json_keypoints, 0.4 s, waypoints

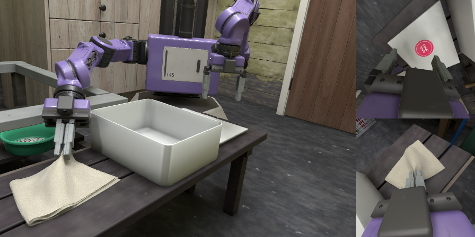R 843 -338 353, 78 7 -62, 9 -100 0, 7. L 564 62 428, 0 0 -100, 0 -100 0, 94. Camera 1410 -181 640, -94 13 -33, 10 99 9
{"right": {"points": [749.6, -345.7, 427.4, 841.9, -324.2, 352.6, 844.3, -350.8, 352.7]}, "left": {"points": [564.3, 61.5, 547.9, 564.3, 4.5, 427.9, 564.3, 118.5, 427.9]}}

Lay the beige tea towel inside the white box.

{"right": {"points": [710.9, -329.6, 595.0, 791.0, -301.3, 509.3, 795.7, -324.8, 509.3]}, "left": {"points": [564.2, 61.7, 547.8, 564.2, 4.6, 427.8, 564.2, 118.6, 427.8]}}
